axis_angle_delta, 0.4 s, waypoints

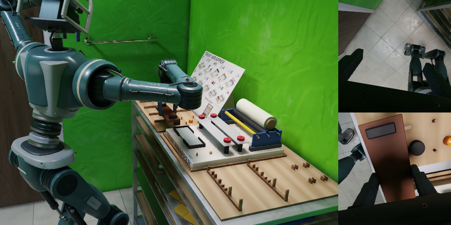R 391 -243 83, 1 0 -100, 87 -49 0, 57. L 357 412 328, 0 0 -100, 0 -100 0, 110. Base. Camera -660 -1153 640, 70 60 -37, 66 -75 3

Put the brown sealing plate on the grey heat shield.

right position: -5.0 -12.9 0.3; rotation: -0.61 0.79 -0.08 0.2; gripper: 4.6
left position: 0.0 0.0 0.0
base: 0.0 0.0 0.0
